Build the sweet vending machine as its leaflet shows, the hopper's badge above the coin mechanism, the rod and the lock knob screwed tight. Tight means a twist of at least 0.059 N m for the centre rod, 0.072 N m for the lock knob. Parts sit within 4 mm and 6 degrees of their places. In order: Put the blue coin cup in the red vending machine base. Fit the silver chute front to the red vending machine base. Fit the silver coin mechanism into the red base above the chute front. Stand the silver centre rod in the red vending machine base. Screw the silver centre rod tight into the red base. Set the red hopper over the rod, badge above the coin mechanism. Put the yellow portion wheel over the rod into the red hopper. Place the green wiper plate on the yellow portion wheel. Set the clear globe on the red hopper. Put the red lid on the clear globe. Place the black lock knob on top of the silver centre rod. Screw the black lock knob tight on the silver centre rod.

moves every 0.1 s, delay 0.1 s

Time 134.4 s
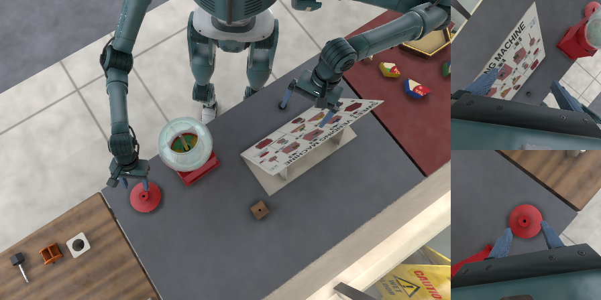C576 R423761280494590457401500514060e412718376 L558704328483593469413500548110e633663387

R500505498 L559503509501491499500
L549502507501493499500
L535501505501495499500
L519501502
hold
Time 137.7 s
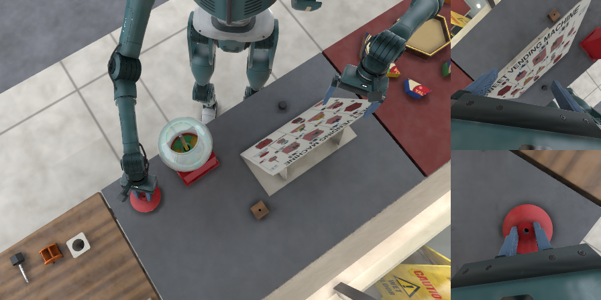C576 R424778275493592460402500519032e419716371 L583705332488594468407500536110e638672405

R500491500
R500483499
R500479499
R500480500
R500486500
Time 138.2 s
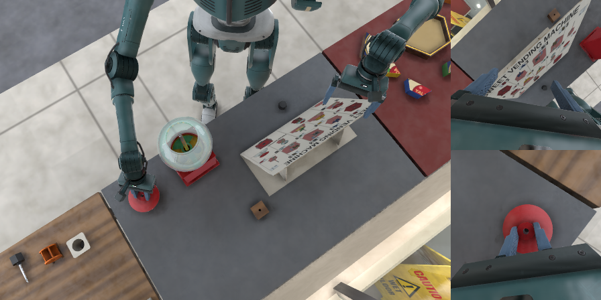C576 R424769275493592461402500519032e416714371 L583705332488594468407500536110e638672405

hold
hold
hold
R495488512499497500500
R491476526499493500500
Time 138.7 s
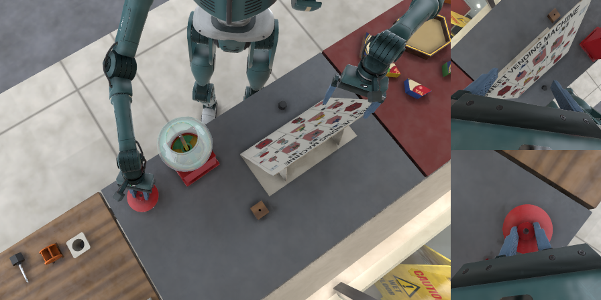C576 R423767276493591460402500517032e413715373 L584705332488594468407500536110e638672405

R488465537500490500500
R490459541500488500500
R494454542500488500500
R498453541501488500500
R501452540501488500500
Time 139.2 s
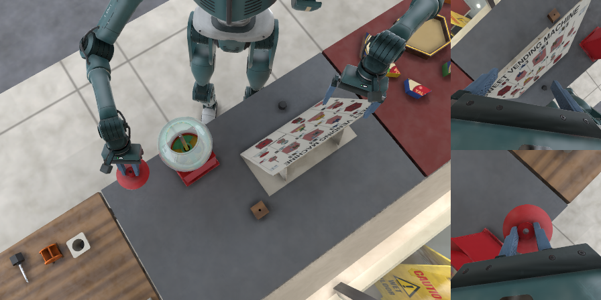C576 R419746297501591459400500498032e393712389 L583705332488594468407500536110e638672405

R504451539501488500500e478486519
R507451538501488500500
R510450537500487500500
R514449535500487500500
R517449533501488500500
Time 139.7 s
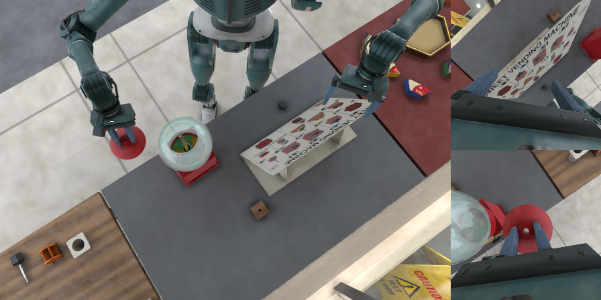C576 R423720316510591460403500476032e383703397 L583705332488594468407500536110e638672405

R521449531501488500500e491475495
R526450530500487500500e490466493
R531452526500487500500e493461488
R537455522500488500500e498459483
R546463514500488500500e506463474
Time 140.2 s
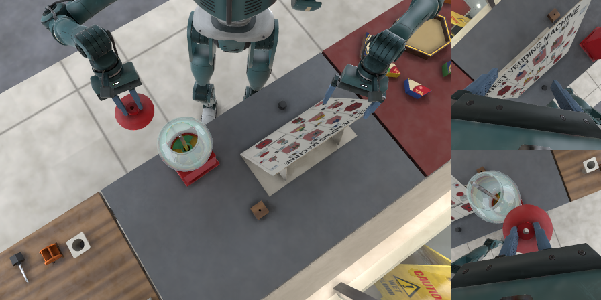C576 R440693332518591464411499454032e380686391 L583705332488594468407500536110e638672405

R552473507501488500500e515466467
R546486499501490499500e519479469
R535496494500493499500e516491477
R518502495500496499500
R506500498
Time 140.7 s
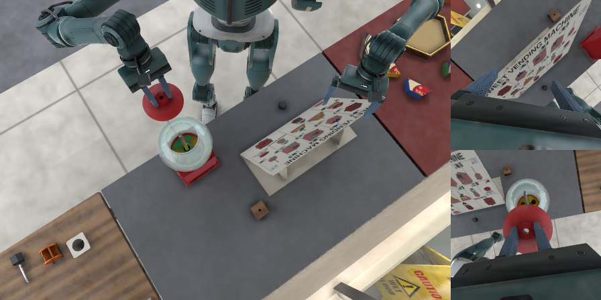C576 R457688331523592467418500443032e387677378 L584705332488594468407500536110e638672405

hold
hold
R506502486 Le500495501
R512504472
R516505466
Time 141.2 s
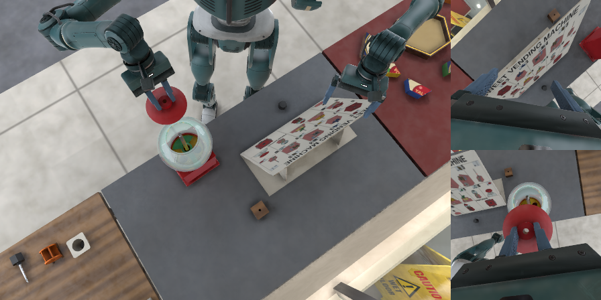C576 R460689325523592467418500442032e390677375 L583705332488594468407500536110e638671405

R515506467
R514505470499500500500
R512506475
R507507484
R503507493
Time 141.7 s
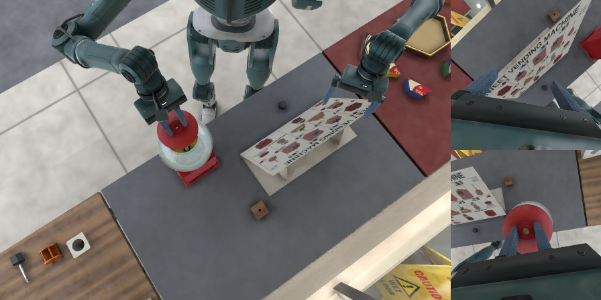C576 R467693311523592467418500443032e399677367 L584705332488594468407500536110e638671405

R501506498
R501506500
R500507500
R499506501
R499503501
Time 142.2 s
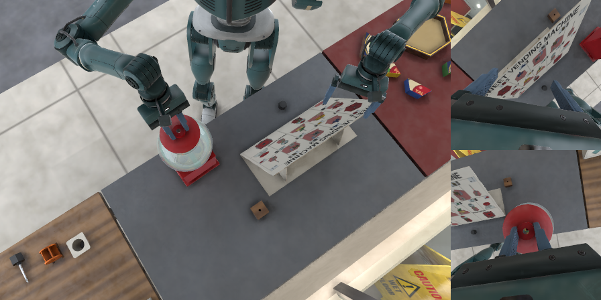C576 R467696311523591467418500442032e398679368 L583705332488594468407500536110e638671405

hold
R500500500
hold
R500502500
R500510500
R500519500
R500518501
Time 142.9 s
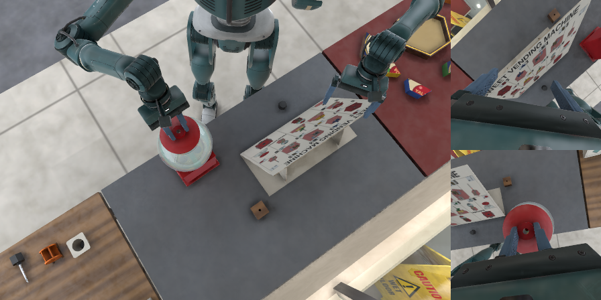C576 R467700311523591467418500443032e398681369 L583705332488594468407500536110e638671405

R500513501
R500507501
hold
hold
R500502501 L488513502502496499460
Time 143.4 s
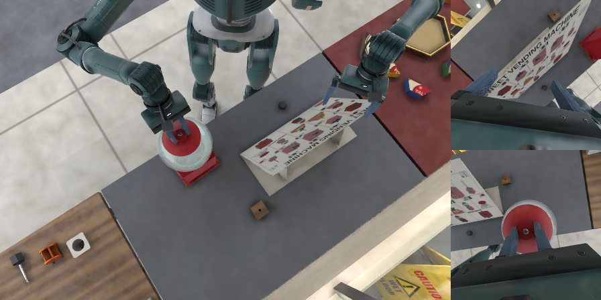C576 R467704311523591466418500443032e397683369 L583705332488594468407500536110e638671405

R500503501501500500517 L475527504504491499460
L466539508506487498460
R500499501 L464544512507485498500
R498489502 L465548517507485498500
R497477504 L468550520507485499460e484497458
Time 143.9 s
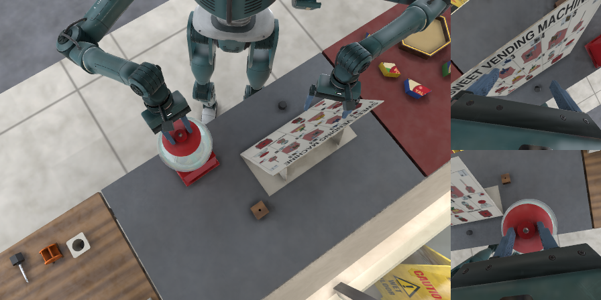C576 R467703311523592467418500443049e397683369 L567725336497597477401501515092e633667388

R497470505 L471551526507484500466e482502460
R495472506 L475550529507484500500e481508463
R483486513500503500500 L479550534508484501500
R468501521501507501500 L483549537508484501500
R455509529501510501500 L487548541507484502500
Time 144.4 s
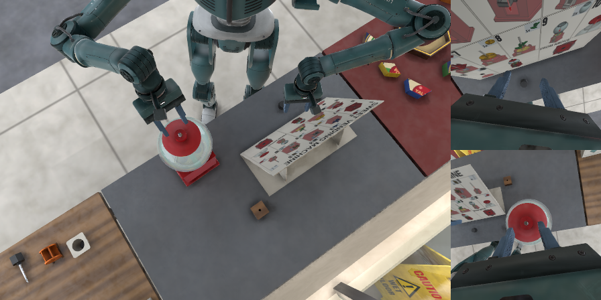C576 R459694317521592466415500447049e392679373 L555753352502600491401501486058e623673369

R449511534501511501500 L491545542507485502500
R447511535502512501500 L495536536506488502500e493521495
R446512535502512501500 L498525526504491501500e496515498
R445513536502512501500 L500513514502495501500e498507500
R445512536502512501500 L500504505e500501500
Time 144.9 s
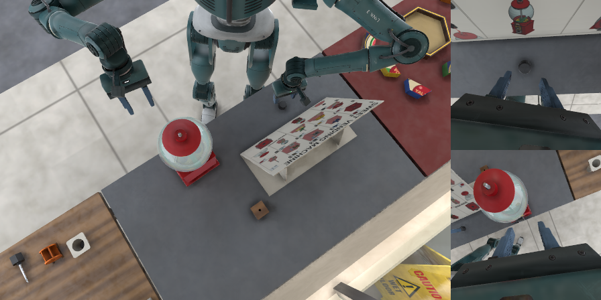C576 R434699333514593465407500464049e374678403 L552769368500600500406500467058e620683367

R447511536502512501500
R448511535503512501500 L500500500
R457509528502510500500
R469507520501507500500
R484504511
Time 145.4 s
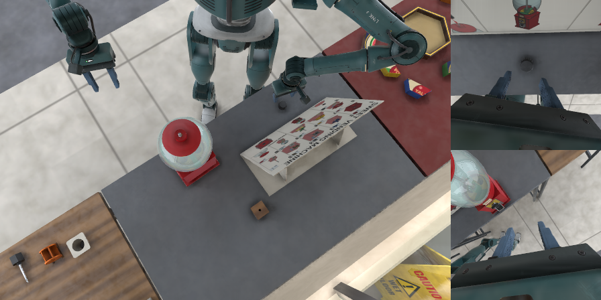C576 R408705350506594465401500483049e370667436 L552769368500600500406500467058e620682367

R494501504501501501500
hold
hold
L503509495
L505519490
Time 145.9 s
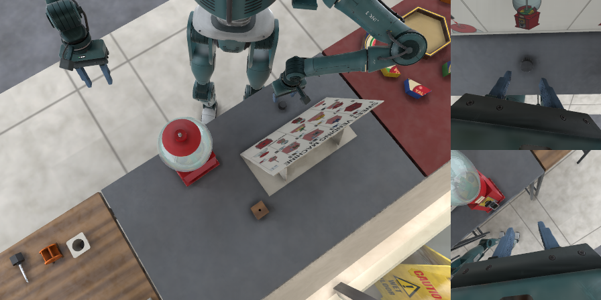C576 R406705352505594466401500485049e370666437 L552771367500600500406500467058e620683367

L504522491
L502520496
L501518499
L501516500
L500510500
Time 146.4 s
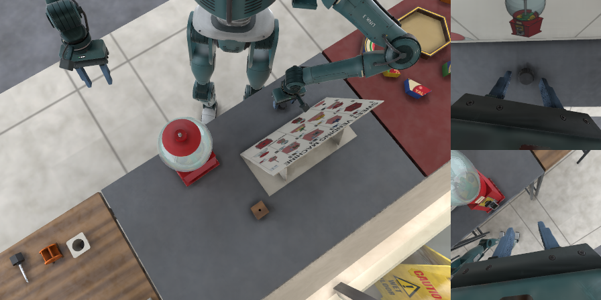C576 R406705352505594466401500485049e370666437 L553780365500600500406500467058e618687366

hold
hold
L500499500500500500460
L500500500500500500460
L500500500500500500460
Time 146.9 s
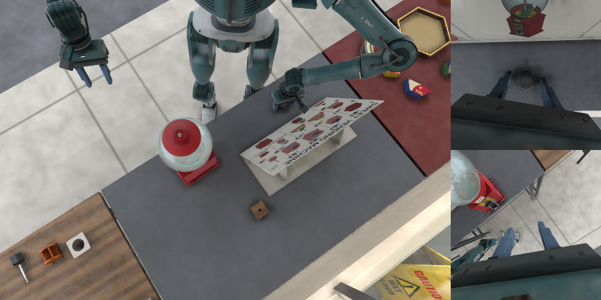C576 R406705352505594466401500485049e370666437 L553782365500600500406500466047e618688366

L500500500500500500460
L500500500500500500466
hold
L500498500
L500491500
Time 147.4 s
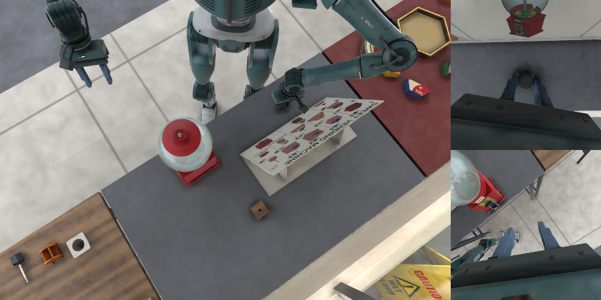C576 R406705352505594466401500485049e370666437 L553782365500600500406500466031e618688366

L500484500
L500480500
L500480499e504489502
L500488500e502492500
hold
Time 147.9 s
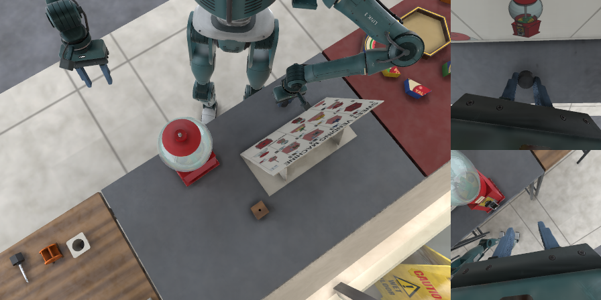C576 R406705352505594466401500485049e370666437 L554773365500600500406500467031e620683367

L500500500
hold
L498498499
L487488493500499500500
L474477487500497500500
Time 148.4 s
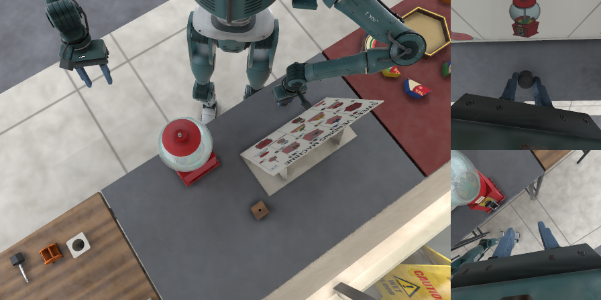C576 R406705352505594466401500485049e370666437 L550770363500600500406500466031e619683366

L464467482500497499500
L459461480500497499500e468486467
L457458479500496500500e467483469
L457457478500496500500e465481472
L458457479500496500500e466481476
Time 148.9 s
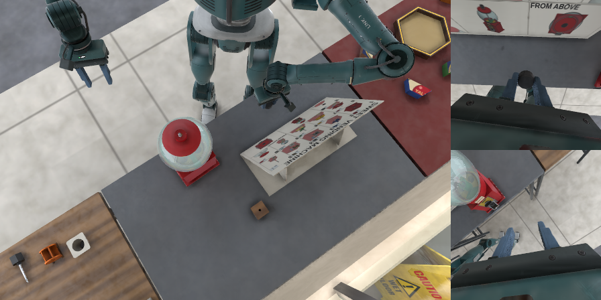C576 R406705352505594466401500485049e370666437 L529749353501600500408501460031e603676350

L458457479499496500500e464479478
L458457479499496500500e464479481
Re500501500 L459457480500497500500e463479485
L459457480500497500500e464477488
L458457479500497500500
